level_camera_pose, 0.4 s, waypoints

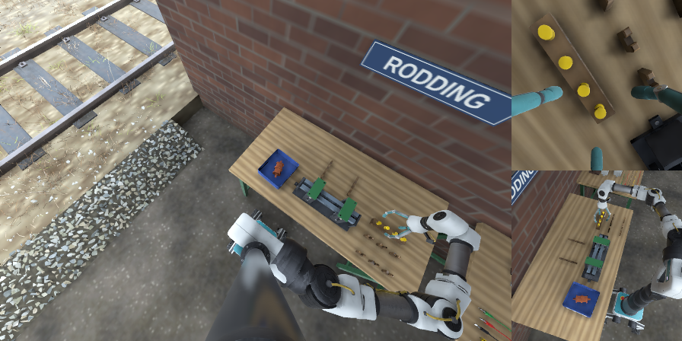R 752 1012 59, -7 100 1, -98 -7 17, 98, tips 0 -55 199, 48 28 199, -48 28 200. Base. Camera 1119, -1 93 36, 100 1 0
R688753265493600501402493517098t500500500i500500500m500500500 B500500500

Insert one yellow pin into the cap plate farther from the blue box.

R693755262494600501401494513097
